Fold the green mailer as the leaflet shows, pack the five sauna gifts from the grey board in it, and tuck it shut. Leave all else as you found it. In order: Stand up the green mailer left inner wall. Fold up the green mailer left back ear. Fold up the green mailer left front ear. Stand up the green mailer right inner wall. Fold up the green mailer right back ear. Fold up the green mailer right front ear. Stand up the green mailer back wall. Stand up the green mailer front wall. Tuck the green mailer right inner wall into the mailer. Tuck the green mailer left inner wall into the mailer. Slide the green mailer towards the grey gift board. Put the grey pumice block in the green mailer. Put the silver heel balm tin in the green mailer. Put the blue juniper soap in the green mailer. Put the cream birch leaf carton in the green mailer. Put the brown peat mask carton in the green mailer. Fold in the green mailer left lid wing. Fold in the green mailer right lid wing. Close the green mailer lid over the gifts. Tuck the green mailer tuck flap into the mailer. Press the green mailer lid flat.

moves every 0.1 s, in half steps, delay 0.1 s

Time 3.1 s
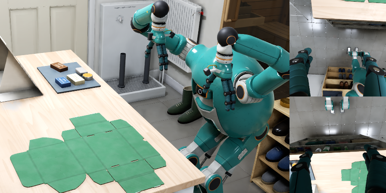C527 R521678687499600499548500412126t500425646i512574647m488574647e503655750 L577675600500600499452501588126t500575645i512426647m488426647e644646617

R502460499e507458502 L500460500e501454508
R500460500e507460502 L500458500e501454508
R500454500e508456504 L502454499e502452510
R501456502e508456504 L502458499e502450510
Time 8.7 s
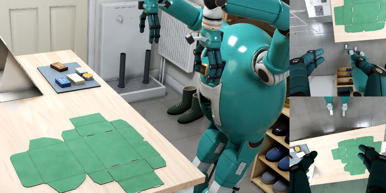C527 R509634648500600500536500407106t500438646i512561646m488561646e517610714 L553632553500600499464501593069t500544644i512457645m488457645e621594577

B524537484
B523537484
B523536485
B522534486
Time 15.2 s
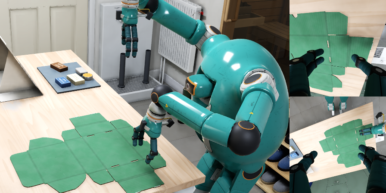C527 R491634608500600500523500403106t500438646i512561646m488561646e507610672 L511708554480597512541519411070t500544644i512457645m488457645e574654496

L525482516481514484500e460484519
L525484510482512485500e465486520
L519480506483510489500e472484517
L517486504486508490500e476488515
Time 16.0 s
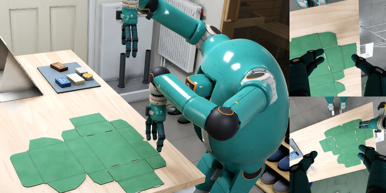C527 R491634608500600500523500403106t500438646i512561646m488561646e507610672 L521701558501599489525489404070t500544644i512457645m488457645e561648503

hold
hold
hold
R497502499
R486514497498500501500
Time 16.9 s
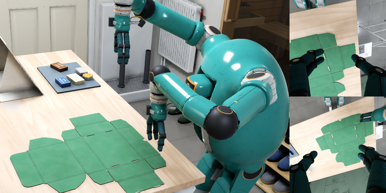C527 R482643606498600494523495403106t500438646i512561646m488561646e504615673 L522700558502599487524487404070t500544644i512457645m488457645e560648503

R408604498483500513500e471582530 L500498500498500501500
R406612505482500515500e475590535
R406618512483500517500e478596538
R411620518485498518500e485596540
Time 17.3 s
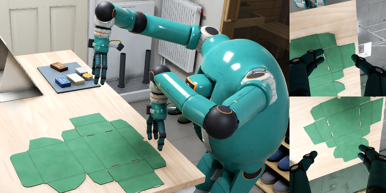C527 R461667606489598482524485404106t500438646i512561646m488561646e498633679 L522700558502599486524486404070t500544644i512457645m488457645e560648503

R421616523488498519500e491590540
R433602525491498521500e498580539
R446588527494498519500e502572533
R460570524497498514500e504556526
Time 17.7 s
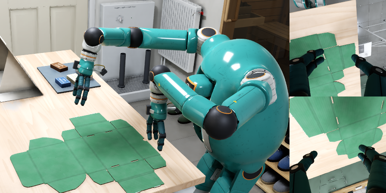C527 R445691611476594474528481406106t500438646i512561646m488561646e496653687 L522700558502599486524486404070t500544644i512457645m488457645e560648503

R473548519497498510500e505538519
R487528511498498507500
R495508504
R500502500
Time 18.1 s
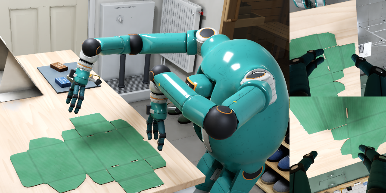C527 R439700614470591472531482407106t500438646i512561646m488561646e497662691 L522700558502599486524486404070t500544644i512457645m488457645e560648503

hold
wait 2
R500504500 L500504500
R500524500 L503524497
R500550500 L505548496
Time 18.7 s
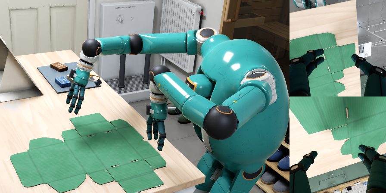C527 R439700614470591472531482407106t500438646i512561646m488561646e497662691 L522700558502599486524486404070t500544644i512457645m488457645e560648503

R502570499499502498500 L507568495501500497500
R502576499 L509576495
R500568500 L505568496
R500554500 L502554499
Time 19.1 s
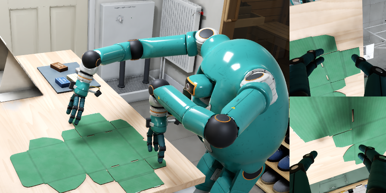C527 R440714614471592473530481406106t500438646i512561646m488561646e498669692 L523714557503599486524486404070t500544644i512457645m488457645e561655502

R503538501 L502540499
R502528499 L502526499
R500518500 L500514500
hold
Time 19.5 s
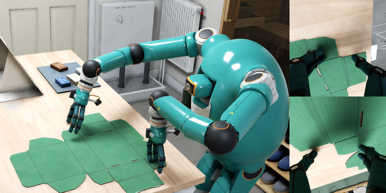C527 R440722614470591473530482406106t500438646i512561646m488561646e499673691 L524722557503599487524487404069t500544644i512458645m488458645e562660502

L501512497i500498501m500498501
R499516503499500496500 Lm500497501
Li500497502
R501514502 Li500496502m500496502
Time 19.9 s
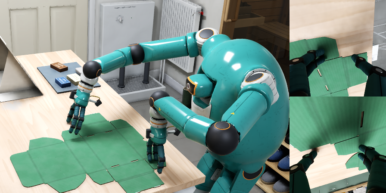C527 R440722614469592474530484406106t500438645i512561646m488561646e499673691 L523722557502599488524488404068t500544644i512459644m488459644e563660502

R507508506
R513504512495500493500 L501512497
R518502521 Li500495502m500495502
R522502526495502493500
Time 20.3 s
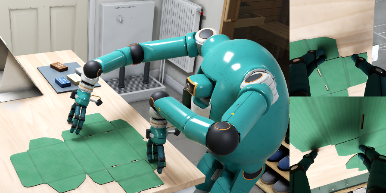C527 R441722615471592475531484406105t500439645i512561646m488561646e499673692 L523722557502599489524489404068t500544644i512459645m488459645e563660502

R526504529497502493500
R526504529499502492500t500498500 Li500494501m500494501
R526504531499502492500 Li500493501
R530504534499500492500 Li500492501
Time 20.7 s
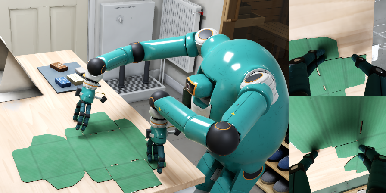C527 R446722621473593474530482406105t500439646i512561646m488561646e500674699 L523722557502599489524489404068t500544644i512460645m488458645e563660502

R539504541500500489500
R545504547500502489500 Li500492501m500495501
R547504544500502489500
R547504540500502489500 Li500492501
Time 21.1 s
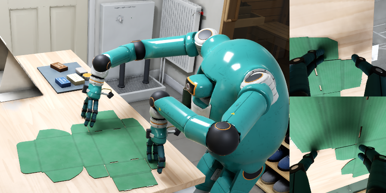C527 R454722629478594475529481406106t500438646i512561646m488561646e502675709 L523722557502599489524489404070t500544644i512458645m488456645e563660502

R543504535500500489500e515494541
R540504532501500491500t500499500 Li500492500m500498500
R520502520
R502500506
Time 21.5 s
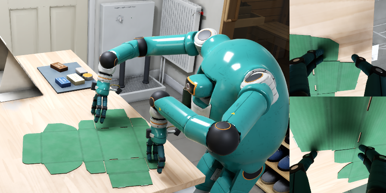C527 R463722637483595475528481406106t500438646i512561646m488561646e505673718 L523722557501599489524489404071t500544644i512457645m488454645e563660502

R494500500 Lm500500501
Lm500501501
L502514499
Lm500502502
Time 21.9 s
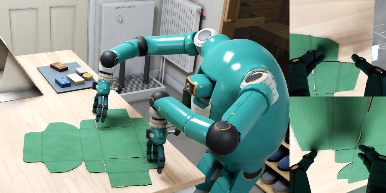C527 R463721637484596476528480406106t500437646i512561646m488561646e505673718 L523722557502599489524488404071t500544644i512457645m488454645e563660502

hold
Rt500501500 Lm500503502
R497504499
Lm500503501
Lm500503501
hold
Li500494501m500504501
hold
R497494499 L503510497t500495493i500508489m500511489
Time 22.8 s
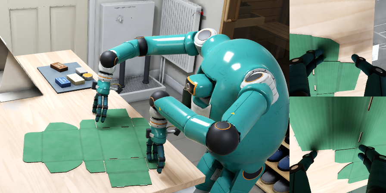C527 R463721637484596476528481406106t500438646i512561646m488561646e505673718 L523722557502599489524489404071t500544644i512456645m488455645e563660502

R497478499 L503504497t500490489i500512486m500514486
R505462490 L501494497t500489486i500513486
R520454473501502502500 L500478500t500492495i500500502m500498502
R535468451503502503500 L497470497500502500500t500493499i500503503m500501503
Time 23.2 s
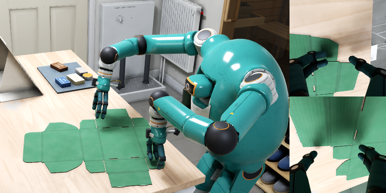C527 R464716636484596476527480406106t500438646i512561646m488561646e505671717 L523721557503599487524487404048t500533633i512468632m488469632e562660502

R546492429505502502500 L489462489503502501500t500503502i500502498m500502497
R554506416507504502500 L476472475507500502500t500504499i500503494m500502494
R557510412507504502500 L459494460513502501500t500502496i500501495m500501495
R557510412507504502500 L451510450515504501500t500497497i500499500m500499500
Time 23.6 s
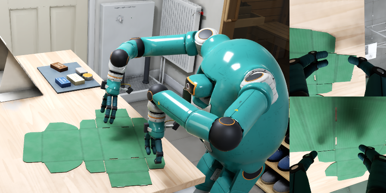C527 R474713620481596480525485404106t500438646i512561646m488561646e501671706 L520715553501600491523491403047t500534633i512470632m488470632e564655501

R558510414505504502500 L449514449516502503500t500489493i500507497m500507497e525498486
R556508415505504502500 L449514449517502504500t500501500i500502499m500502499e519498489
R556510415505502502500 L449516449517504504500t500501500i500500499m500500499
R558512414507502502500 L451518450516502503500i500497501m500497501
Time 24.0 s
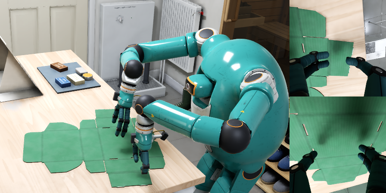C527 R485715603479596484523489403106t500438646i512561646m488561646e498672686 L510717544500600502521502402037t500527628i512473630m488473630e569655498

R555508413506504504500 L455516455514502503500
R554510416505504502500 L467524468511502502500
R552514423505504502500 L483534483
R540522442 L493534494503500501500
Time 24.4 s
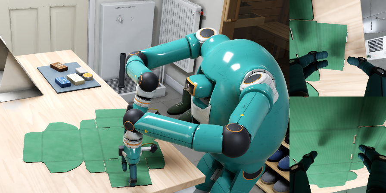C527 R499717583476597490520495402106t500438646i512561646m488561646e501672664 L500722534498599513519514403043t500531630i512470631m488470631e570658498

R520536469503500501500 L499526498
R507540489 L500522500
R502534499 L501520502
R501522502 L501516502
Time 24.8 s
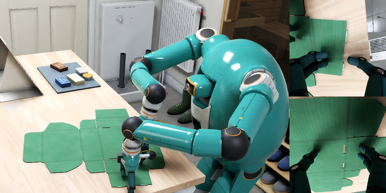C527 R503723576475597493520497402106t500438646i512561646m488561646e506674654 L499727533498599514519514403043t500530629i512470631m488470631e570661498

L501514502t500501501
R499520503
Lt500502503
hold
L500510506t500503504
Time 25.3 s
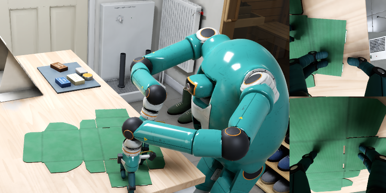C527 R503724576474596493520498402107t500437645i512561646m488561646e506674653 L499728533497599513519513403042t500530627i512470631m488470631e570662498

L499510513
Ri500501501 L498510522
Rt500502501 L497510527t500501504
L498502522499500498500
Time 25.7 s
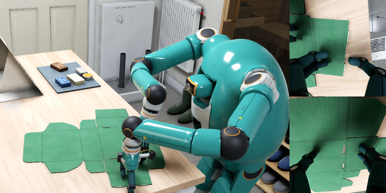C527 R503724576475596493520498402107t500437645i512561646m488561646e506674653 L499727535497599513519513403045t500533628i512470631m488470631e569662499

L497488514490500497500t500500504
L498476511483500496500t500498503
L497466514477500496500t500496500
L494464519477502496500
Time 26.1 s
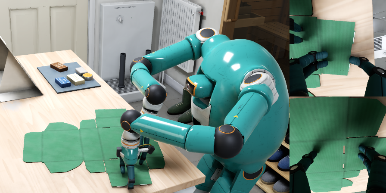C527 R503724576475597493520498402107t500437645i512561647m488561646e506675654 L499726537499600507519507402048t500535632i512470631m488470631e565661500

Rt500503501 L494466524484502497500t500494497
L494470524500500500500t500493497
L494474519520500503500t500491496
Ri500502500 L496478518534500506500t500490495
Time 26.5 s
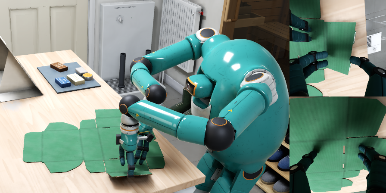C527 R503724576475596493520498402107t500437645i512561647m488561646e506674654 L498718541501600494519494402049t500537633i512470631m488470631e560657503

L494482519539500507500t500490495e533498481
Rt500504501 L495482526541502506500t500490495
L492482535541502506500t500491497
L490488542539500507500t500493499
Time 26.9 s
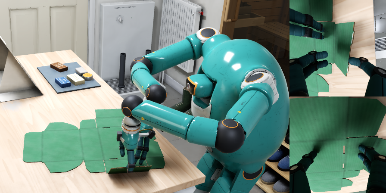C527 R503724576475596493520498402107t500437645i512560647m488561646e506674654 L497712544496598520519520404044t500532628i512470631m488470631e566657500

L490494548539500507500t500496502
Rt500503502 L489502551532500505500t500500503
L490514548522500502500t500503504
L493516537511500502500t500505505
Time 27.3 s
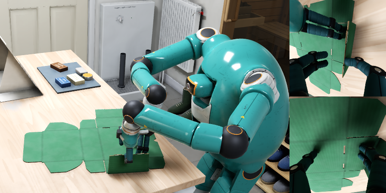C527 R503724576475596493520498402106t500438645i512561647m488561646e506674654 L495709554491589544517545413035t500523625i512470631m488470631e569661499

L496508518t500506504
Rt500504501 L498502505t500505503
L498502501502500499500t500505502
Lt500504501
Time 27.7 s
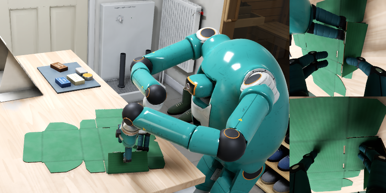C527 R503724576474596493520499402106t500438646i512561647m488561647e506674653 L495711559490587548517550415041t500529630i512470631m488470631e568664499

hold
L499496496t500502500
Rt500503500 L500484489496500500500
L501468485493500498500
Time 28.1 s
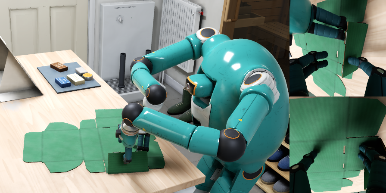C527 R503724576475596493520498402106t500438646i512561647m488561646e506674653 L495710559490587549517550415045t500533631i512470631m488470631e568663499

L501456480490502497500
R499510503 L483466478486500497500t500499499
R498494501t500504501 L451490482479500495500t500498499
R492480514499500496500t500503501 L429508486473500495500e426484547
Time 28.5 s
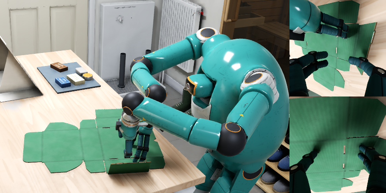C527 R503724576475596493520498402106t500438645i512561647m488561646e506674654 L495703555491590543517544412046t500533630i512470631m488470631e566658500

R478470538499500492500t500501500i500499500 L420514487470500494500e421482557
R467476561501500487500t500498500 L434524489474500495500
R458492576504500482500t500497499 L459542494482500496500
R454500581506500481500i500499500 L482552496487500499500
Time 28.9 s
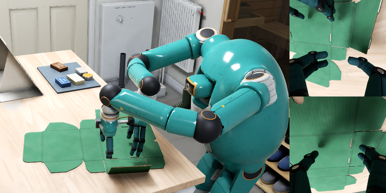C527 R500719582479597493520497402104t500441646i512562647m488561646e502673661 L480704551495597526519526405044t500532630i512470631m488470631e550656511

R454502583507500480500e486494571 L493558498491500499500
R457504578506500481500t500499500 L500558500494500500500
R458510571504500483500 L501558502494500500500
R471524554504500488500 L501554502
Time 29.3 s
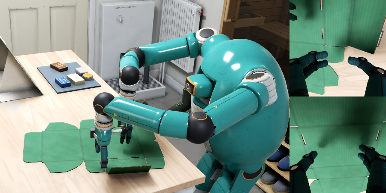C527 R489718602495600497519498402106t500438645i512561647m488561646e499672677 L476716550497599516519517403044t500532630i512470631m488470631e547660514

R486534525 L500544500497500499500
R498538505 L502534499
R502532499502500499500 L502528499
R500524500 L500520500
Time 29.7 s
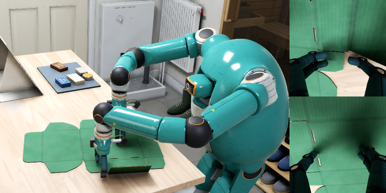C527 R485724609500600499519499402107t500437645i512561647m488561646e499675682 L476725551498599514519514403044t500532630i512470631m488470631e547664516

hold
R501524502t500502501
hold
Rt500503501 Lt500501503
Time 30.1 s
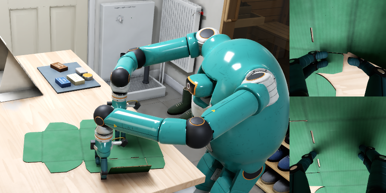C527 R486724609500600500520500402108t500436645i512561646m488561646e500675681 L476727550497599513519514403043t500531628i512470631m488470631e547665516

L498510507
Rt500504501 L495510515
L493510522t500501504
Rt500504502m500501501 L492510524
